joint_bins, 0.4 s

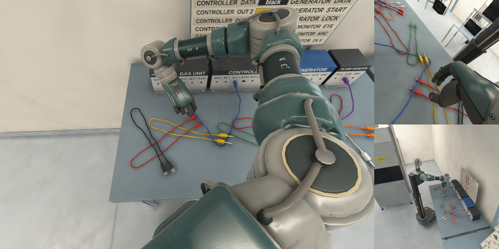R joints 80 52 -102 92 -74 104 45, 408 -270 901, -6 -12 -99, -100 4 5, 23, tips 15 28 125, 24 66 125, 7 66 126, -10 40 66, -21 39 59. Torso joints 738. Base. Head -37 60. Camera 111 -39 1441, 39 -30 -87, -61 -79 0

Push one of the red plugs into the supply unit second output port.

128 126 128 126 128 129 129 60 128 128 128 128 128 128 128 128 128 128 128 128 128 128 128 128 126 126 128 128 128
